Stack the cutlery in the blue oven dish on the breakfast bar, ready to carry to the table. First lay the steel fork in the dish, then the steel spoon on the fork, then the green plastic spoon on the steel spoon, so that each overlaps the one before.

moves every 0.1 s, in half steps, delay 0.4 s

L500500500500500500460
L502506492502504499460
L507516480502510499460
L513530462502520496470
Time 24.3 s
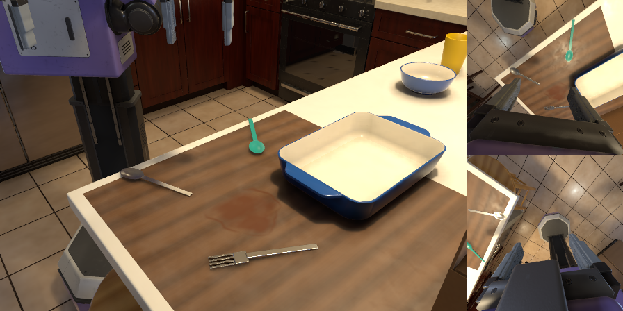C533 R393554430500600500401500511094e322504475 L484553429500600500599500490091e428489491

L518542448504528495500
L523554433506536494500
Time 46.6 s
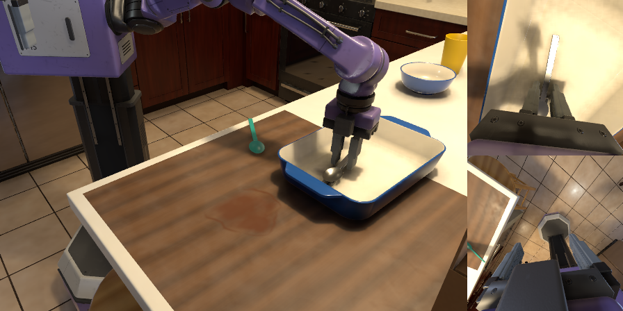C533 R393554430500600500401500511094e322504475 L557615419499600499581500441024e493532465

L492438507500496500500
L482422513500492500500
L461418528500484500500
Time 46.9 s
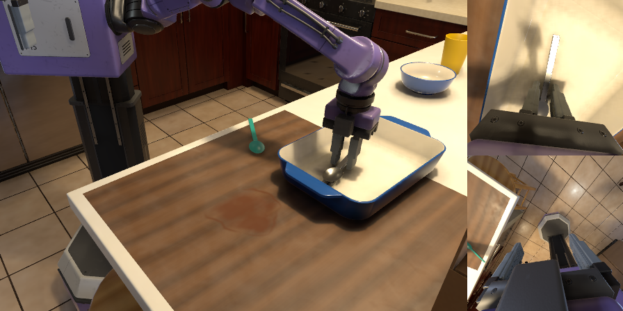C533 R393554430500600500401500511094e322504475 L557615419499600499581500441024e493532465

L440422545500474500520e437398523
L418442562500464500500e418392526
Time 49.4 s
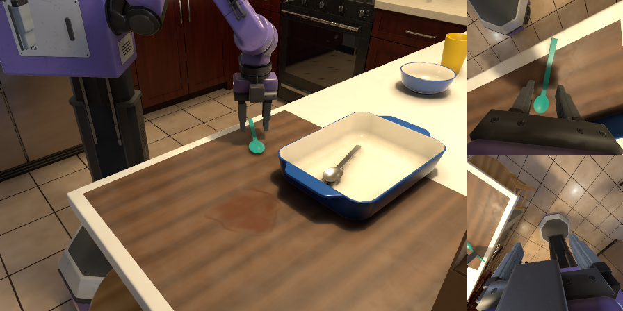C533 R393554430500600500401500511094e322504475 L512614453500600500600500506044e459497475

hold
hold
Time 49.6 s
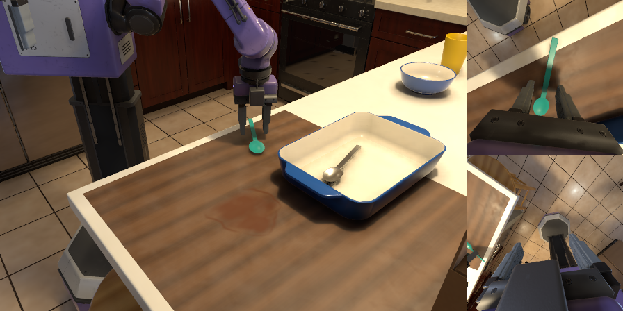C533 R393554430500600500401500511094e322504475 L512616453500600500600500506044e460498474

hold
L500500500500500500463
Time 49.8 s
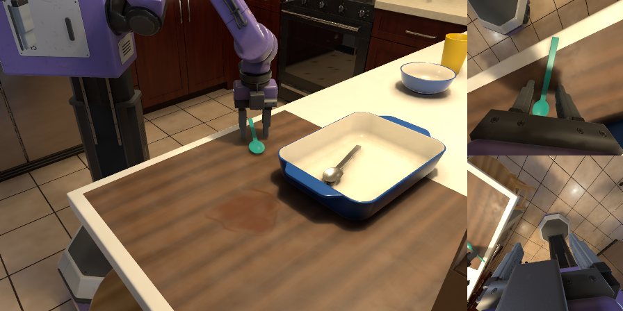C533 R393554430500600500401500511094e322504475 L512618453500600500600500506044e461499473

hold
hold
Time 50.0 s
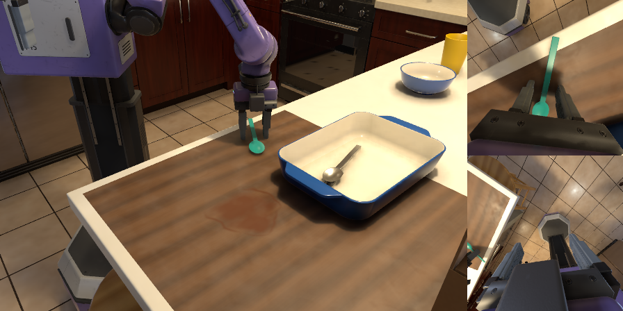C533 R393554430500600500401500511094e322504475 L512618453500600500600500506044e462499473

hold
L500498500
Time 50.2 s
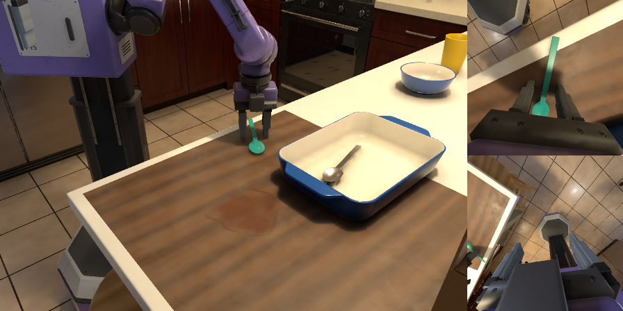C533 R393554430500600500401500511094e322504475 L512618453500600500600500506017e462499473

L500492500500500500496
L500482500
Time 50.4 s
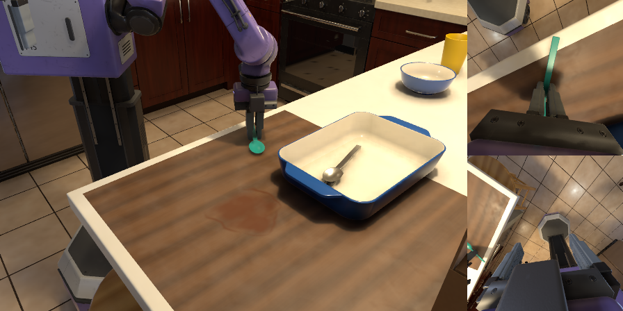C533 R393554430500600500401500511094e322504475 L512618453500600500600500506010e462499473

L500470500
L498460501
L498458501
